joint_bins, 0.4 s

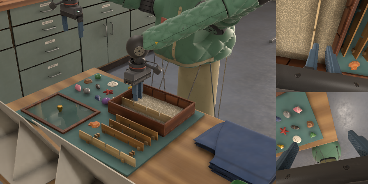R joints 109 36 -90 103 -73 97 -112, 734 -85 249, 0 0 -100, 0 -100 0, 110. L joints -43 134 32 104 118 -65 -47, 763 372 103, 0 0 -100, 99 12 0, 16. Torso joints 469. Base. Camera 1655 1305 822, -61 -63 -48, -72 69 0

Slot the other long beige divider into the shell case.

128 128 128 128 128 128 128 255 100 143 141 71 142 118 95 51 128 128 128 128
